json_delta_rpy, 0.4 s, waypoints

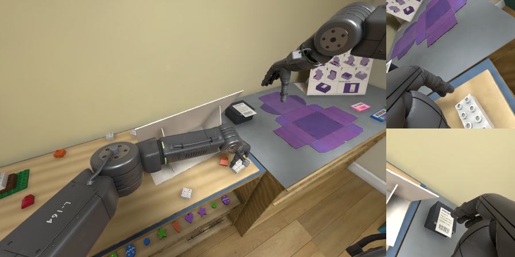R 503 -350 334, 0 0 -100, 100 0 0, 81, tips 13 -10 103, 18 89 104, 3 90 105, -11 90 102, -24 88 86. L 452 -272 65, 0 0 -100, -45 89 0, 76, tips 13 6 105, 19 -81 107, 6 -84 105, -8 -34 55, -18 -33 50. Base. Head -12 43. Camera 135 -20 569, 72 -15 -68, -20 -98 0

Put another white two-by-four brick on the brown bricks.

{"right": {"position": {"x": 0.0, "y": 0.1, "z": 0.0}}, "left": {"position": {"x": 1.0, "y": -1.4, "z": -30.1}, "rotation": {"roll": 0.0, "pitch": -0.1, "yaw": 0.0}, "grip": 0.95, "thumb": {"thumb_x": 0.0, "thumb_y": -1.4, "thumb_z": 0.0}, "index": {"index_x": 0.7, "index_y": -4.0, "index_z": -1.9}, "middle": {"middle_x": 0.0, "middle_y": 1.6, "middle_z": 0.0}, "ring": {"ring_x": -0.1, "ring_y": 0.0, "ring_z": -0.3}, "little": {"little_x": 0.4, "little_y": -0.5, "little_z": -0.4}}, "base": {"forward": 0.1, "left": 0.1, "turn_left": 0.0}}
